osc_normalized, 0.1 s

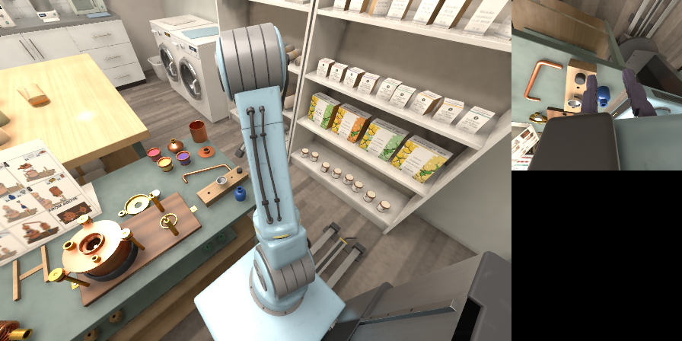R 431 -218 107, 0 0 -100, -84 -55 0, 34. Base. Camera 0 134 643, 51 -43 -75, -65 -76 0

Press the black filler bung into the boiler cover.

[0.023, 0.082, -0.036, 0.001, -0.001, 0.268, 0.06, 0.000, 0.000, 0.000]
